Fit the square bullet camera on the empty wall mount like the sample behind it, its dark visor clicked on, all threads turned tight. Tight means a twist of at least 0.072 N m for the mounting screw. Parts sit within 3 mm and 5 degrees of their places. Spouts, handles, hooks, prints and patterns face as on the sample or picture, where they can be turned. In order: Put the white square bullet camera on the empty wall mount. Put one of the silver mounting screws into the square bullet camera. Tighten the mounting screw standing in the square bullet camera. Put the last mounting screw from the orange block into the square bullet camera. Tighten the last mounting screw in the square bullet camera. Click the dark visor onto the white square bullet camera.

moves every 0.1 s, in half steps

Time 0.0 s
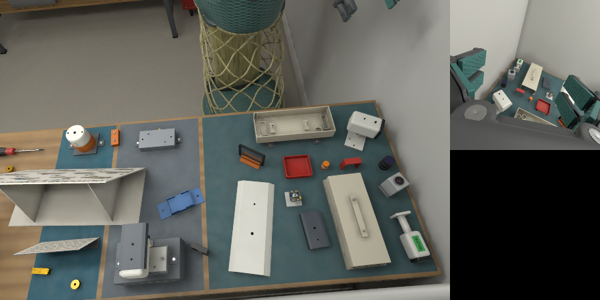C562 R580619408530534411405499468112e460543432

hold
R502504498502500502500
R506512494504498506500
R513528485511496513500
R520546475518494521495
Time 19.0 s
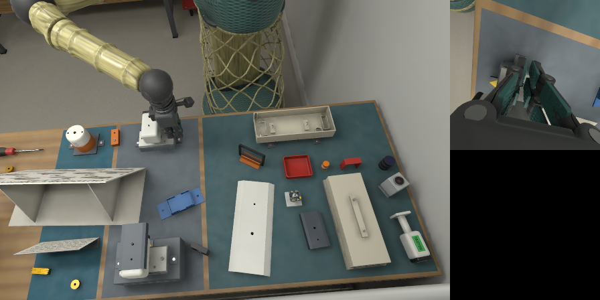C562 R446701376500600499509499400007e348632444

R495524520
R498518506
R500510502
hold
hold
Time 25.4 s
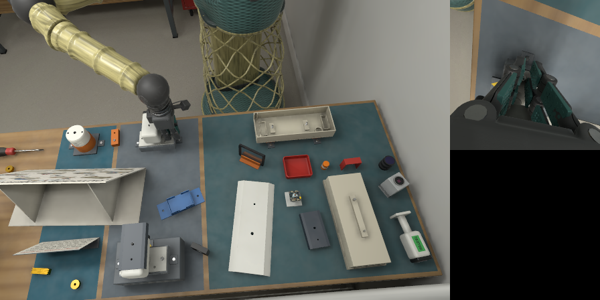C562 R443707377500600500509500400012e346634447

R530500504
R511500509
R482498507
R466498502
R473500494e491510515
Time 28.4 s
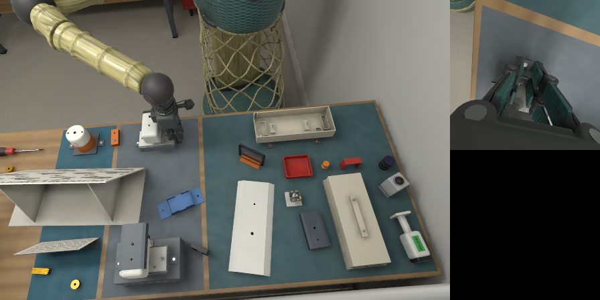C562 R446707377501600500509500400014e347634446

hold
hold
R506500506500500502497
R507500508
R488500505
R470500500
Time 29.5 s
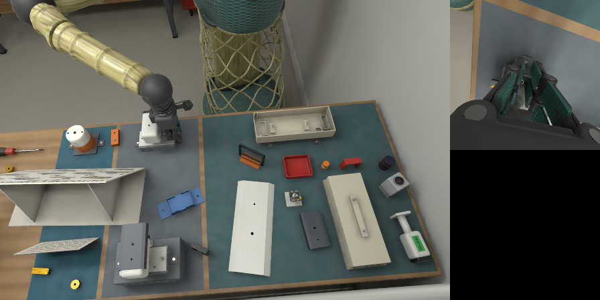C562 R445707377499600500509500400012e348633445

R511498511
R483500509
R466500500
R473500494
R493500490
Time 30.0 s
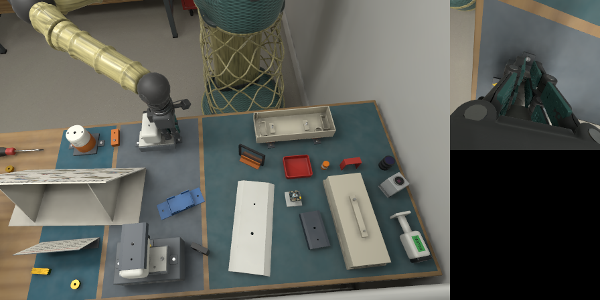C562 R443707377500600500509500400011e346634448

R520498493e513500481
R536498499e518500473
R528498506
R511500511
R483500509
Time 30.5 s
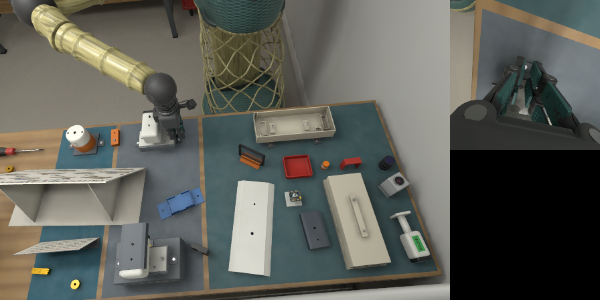C562 R447707378499600500509500400011e348634445

R466498500
R473500494
R493500488
R522498492
R536498497500500500503
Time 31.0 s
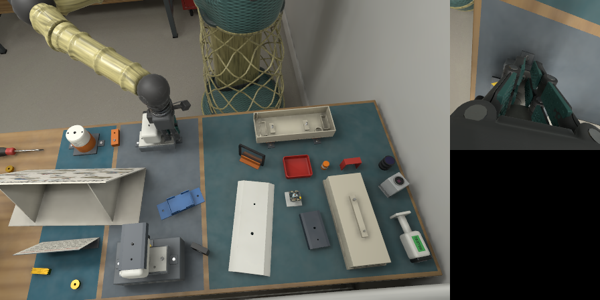C562 R443707377500600500509500400012e347634447

R528498502
R508500503
R496500504
R494498504
R498498502
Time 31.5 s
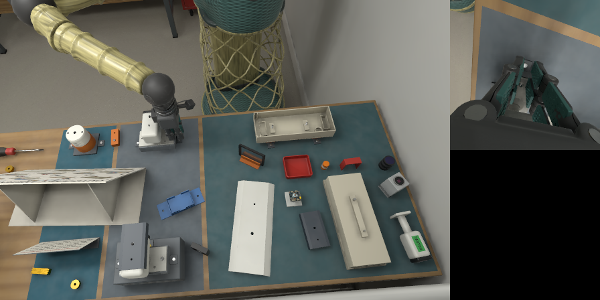C562 R446707377500600500509500400015e347634445

hold
hold
hold
R498500506500458500500
R495500512500418500500
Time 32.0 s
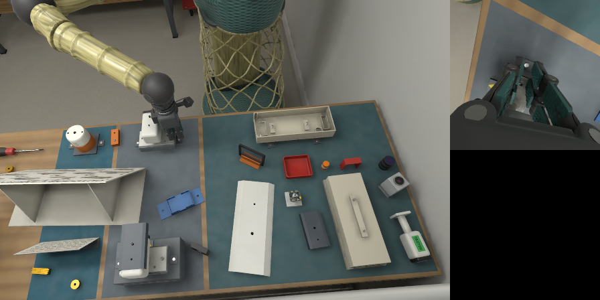C562 R446707378500600500521500402015e347634446

R495502512500430500500
R498506506500470500485
R500508502
hold
hold
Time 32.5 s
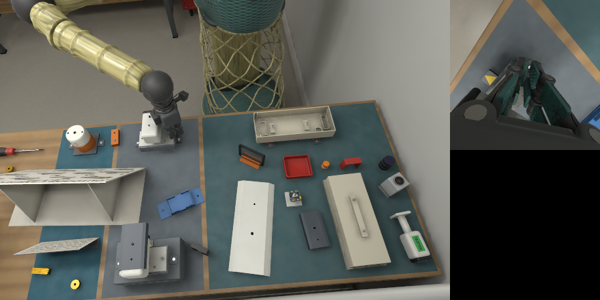C562 R445707379500600500550500413007e346634447

hold
R500506498500510500500
R502506496500522500500
R502506496500528500500
R502506494500530500500
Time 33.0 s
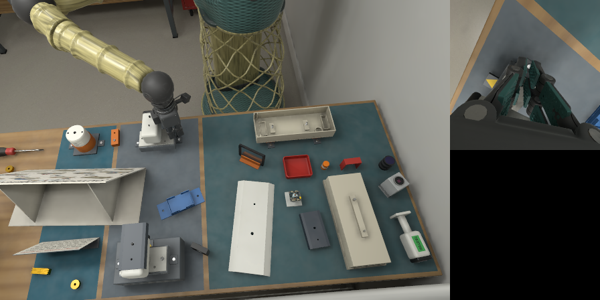C562 R445707379500600500537500407007e346634447

R502506494500532500500e500508498
R502506494500532500500
R502506494500530500500
R502506494500532500500
R502506494500532500500
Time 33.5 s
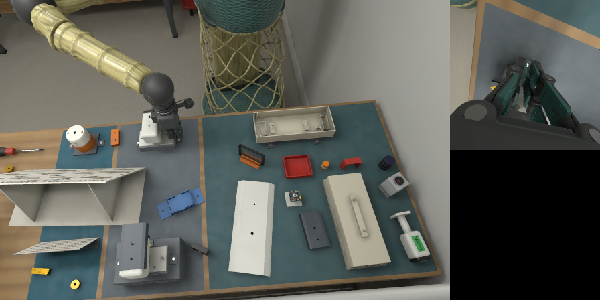C562 R445707378500600500510500401007e347634446

R500506494500532500500
R500506494500532500500
R500506494500532500500
R500506494500530500500
R500506494500530500500
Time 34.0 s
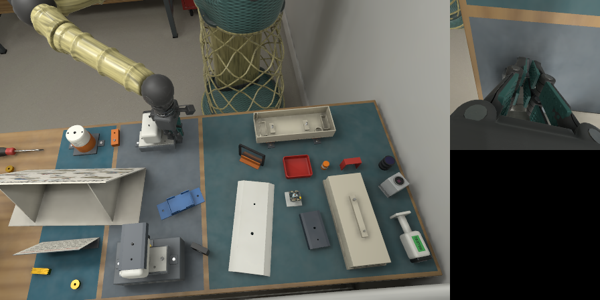C562 R445707376500600500486500401007e347634445

R498506494500532500500
R498506494500532500500
R498506496500524500500
hold
R500506498
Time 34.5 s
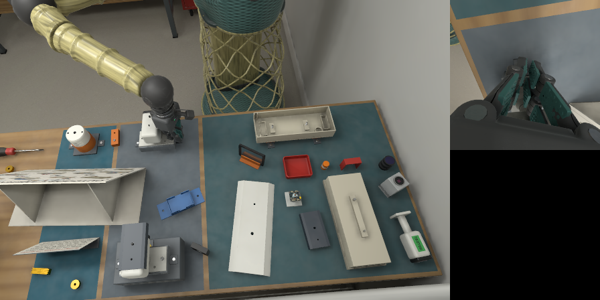C562 R445707375500600500466500406007e348634445

hold
hold
R500504498
R500500498500502500510
R500498498500502500508
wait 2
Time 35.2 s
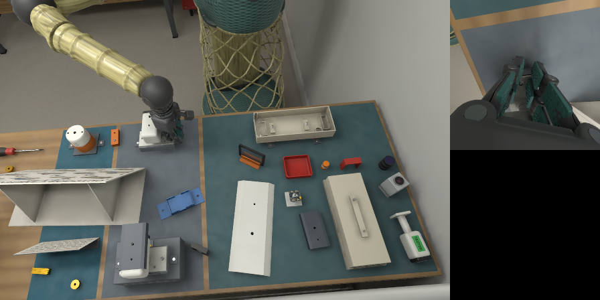C562 R445707375500600500465500406015e348634445

R500498502
hold
hold
R502490500
R502480500500502500503
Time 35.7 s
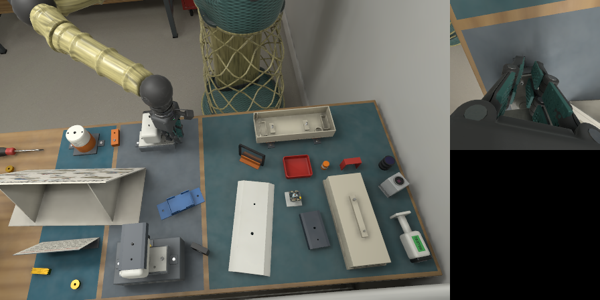C562 R445705375500600500465500406016e348633445

R502458500500508500500
R500438504498512500504
R497416514498520500500
R492404529496528500506
R479406550496532500500
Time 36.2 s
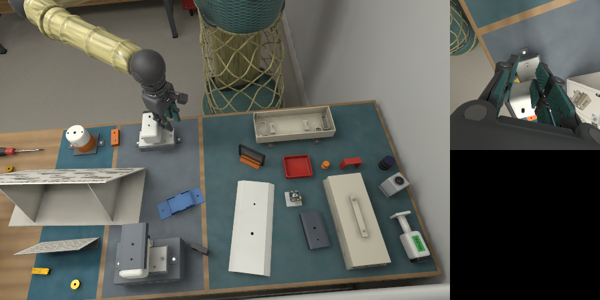C562 R443685379500600497449498414028e345630449

R463418569498536502505
R439440573498538500500
R418464562500538500506
R398494535502538500500
R390516504502540500506
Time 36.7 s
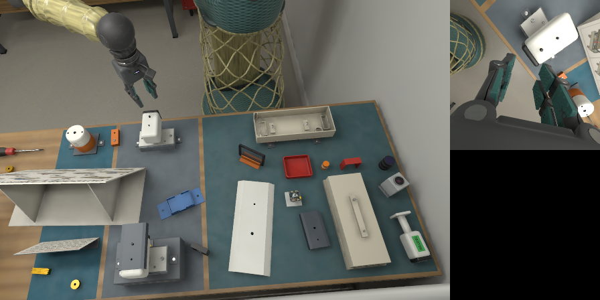C562 R423675393500600496422497437044e334638471

R392534476502540500500
R399542457502538500500
R408548440502538500503
R415552434502538500500
R425558431502532502500
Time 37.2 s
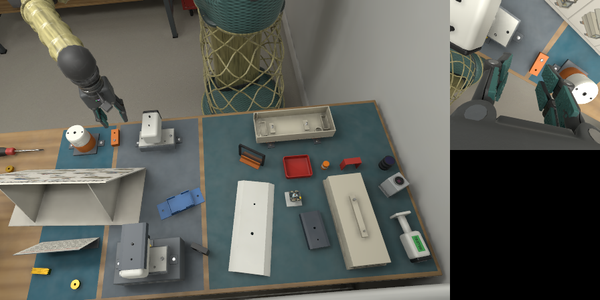C562 R398687379500600499405500468050e331644480

R437562436502528502500
R459562453502522502500
R478560475500514502500
R493546490
R500526498498502500500
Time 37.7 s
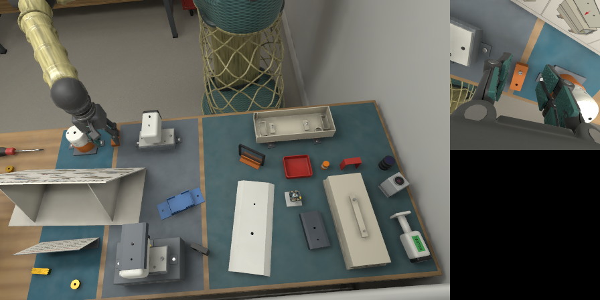C562 R389702370500600500402500481050e332643477

R504510502
R504502502
hold
hold
hold
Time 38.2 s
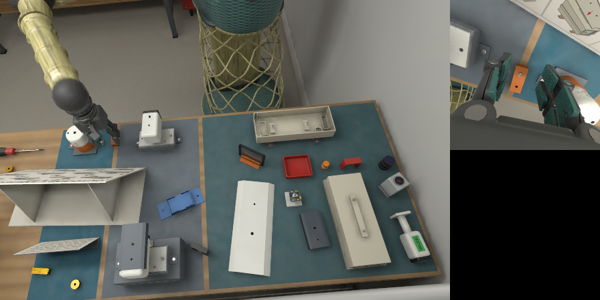C562 R390702370500600500402500481050e332643477

hold
R504510502500500500489
R504522502500500500471
R502532502
R502536502500500500491
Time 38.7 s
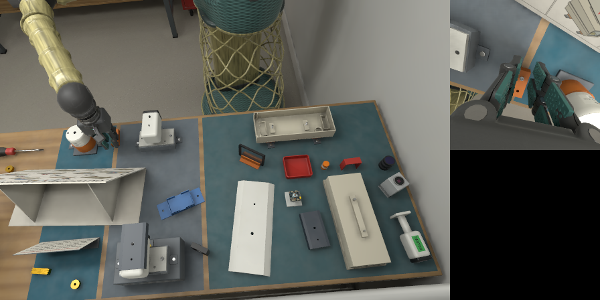C562 R391707371500600500402500481018e332644476

R500532504
R500524502
R498514500
R498508500
R500504500
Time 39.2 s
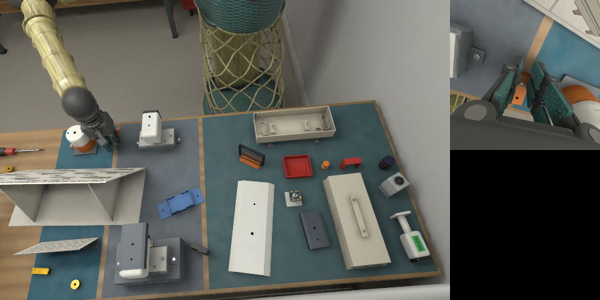C562 R391712371500600500402500481018e332644476

hold
hold
R502502500500500502491
R502502502500500502491
R502502502500500500491
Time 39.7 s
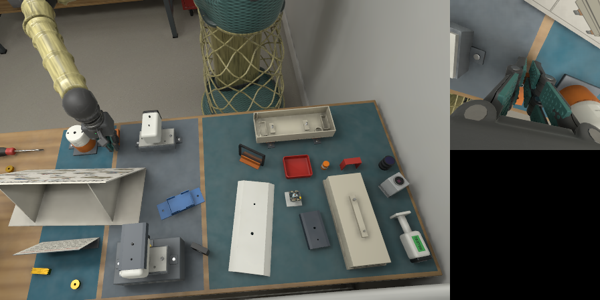C562 R391712371500600500402500482008e333644476

R502502500500500500492
hold
hold
hold
R500500502
hold
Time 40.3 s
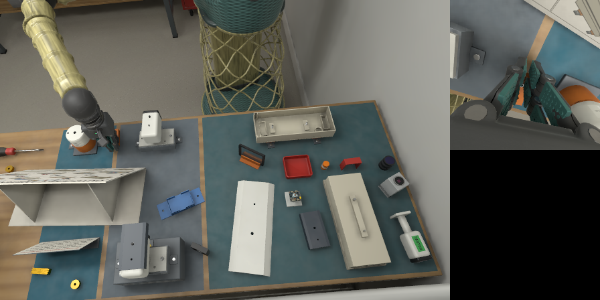C562 R391712371500600500402500482008e333644476

hold
hold
R502494500
R502488500500504500500
R502478500500514500500
R502468502500524500500
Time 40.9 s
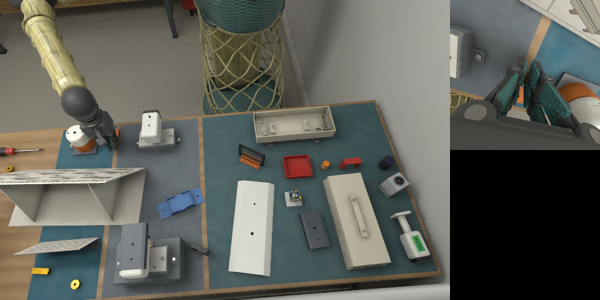C562 R391710371500600500401500486008e333644476

R506462506498536500500
R511460509498546500500
R515462513500552502500
R517468515502556502500
R519470517500560500500
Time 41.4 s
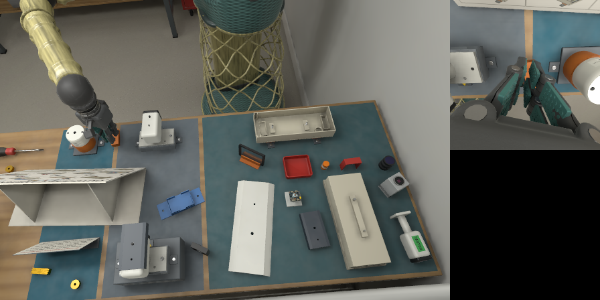C562 R393700373500600500404500529008e332644478

R519472519500560500500
R522474521500560500500
R522476521500560500500
R520478523500560500500
R520478523500560500500
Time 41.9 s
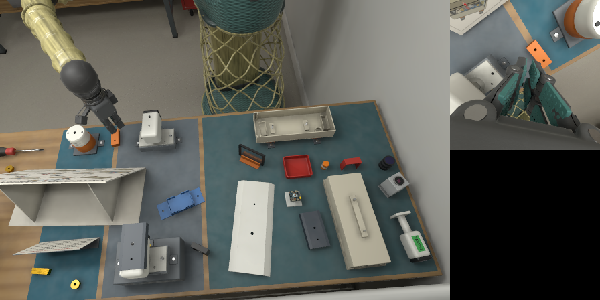C562 R398694378500600500431500572008e332645480

R522480523500560500500
R524482524500558500500
R528486530500554500500
R532494534500546500500e496496506
R524514524502534500500
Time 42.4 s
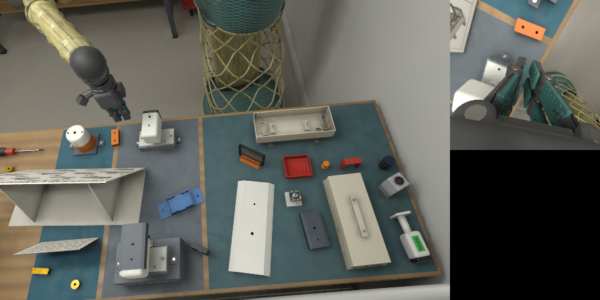C562 R404690385500600499477501597008e331645481

R511534511502522500500
R504536502500512500500
R500526502
R502512502
R502502502
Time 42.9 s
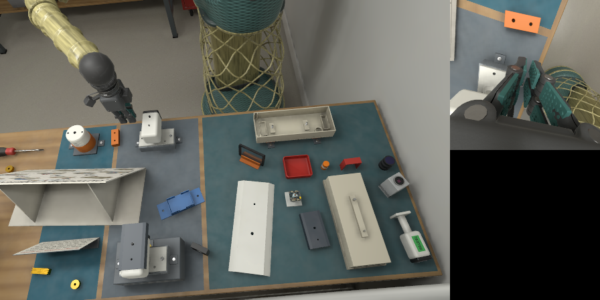C562 R406697388500600500492500600008e331645482

hold
hold
R504500494
R505504486
R512508473
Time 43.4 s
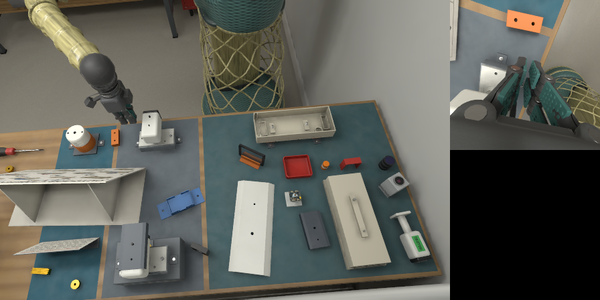C562 R406697387500600500491500600008e331645481

R519510461
R523514452
R523516450e517484451
R516520465e512494465
R507522483e503500486
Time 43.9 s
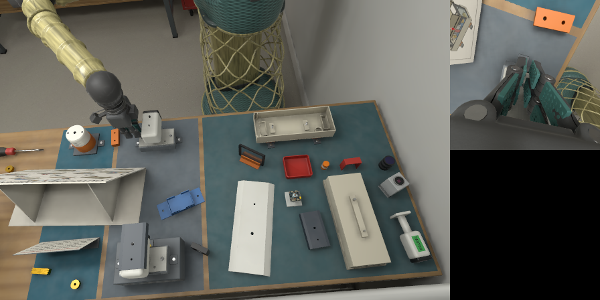C562 R411701376500600501491499600008e335640469

R502516496e500500498
R502508502e498500500
R502504502e500502500
hold
hold
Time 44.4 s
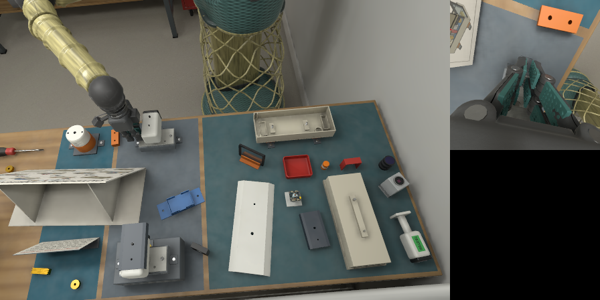C562 R411705374500600500491500600008e335640468

hold
R502500500
R502504500
R502506502
R502504502500500500510
R502502502500500500507
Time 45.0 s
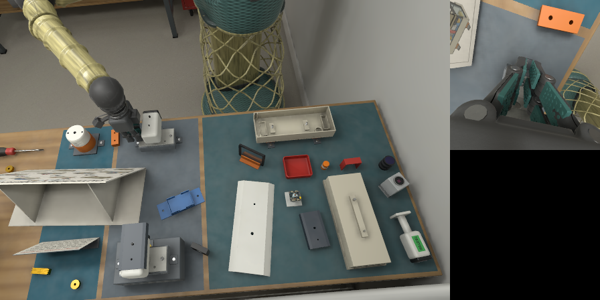C562 R411706374500600500491500600008e335640468

R502500500
hold
hold
hold
R500500502
R500502502
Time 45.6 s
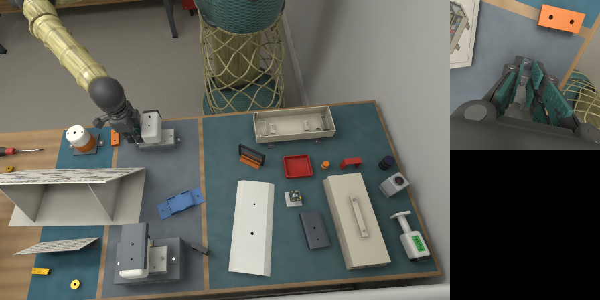C562 R411706374500600500492500600015e336640468

R500506500
R502506500
hold
R502502502
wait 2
R496500496500500500497
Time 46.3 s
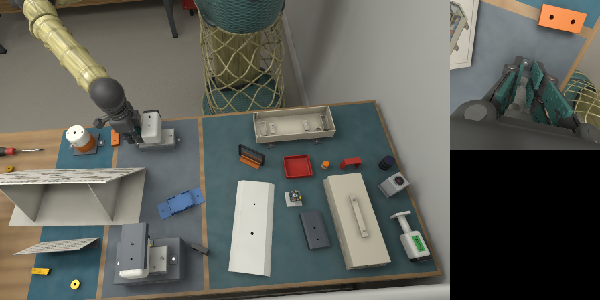C562 R411707374500600500492500600015e335640468

R496498494
R512498497
R530498500
R528498506
R511498513
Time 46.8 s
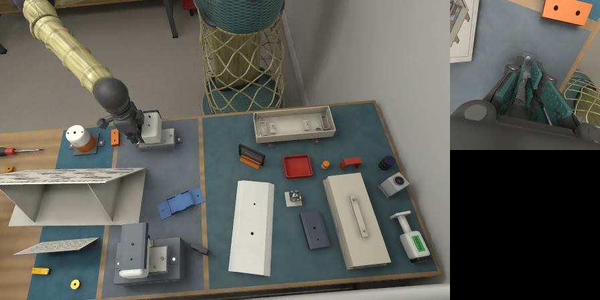C562 R414707375500600500491500600012e336640466

R485498511
R468498502
R473500494
R491500491
R520498493
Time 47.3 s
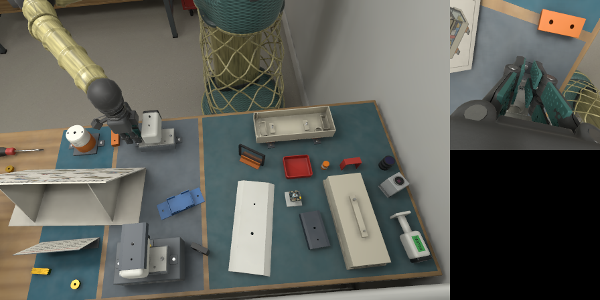C562 R410707374500600500492500600013e335641468

R536498499
R533498508
R515498513
R487498511
R468498502
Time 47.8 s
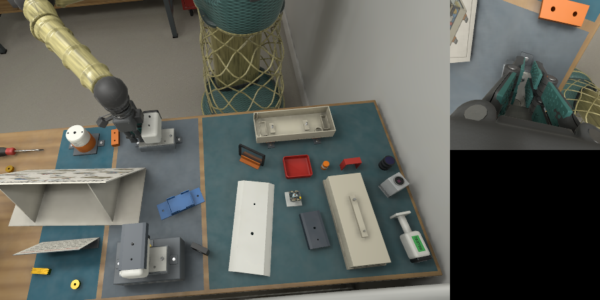C562 R413707375500600499491501600013e336640467

R472498494
R487498489
R515500491
R536500499
R533498508
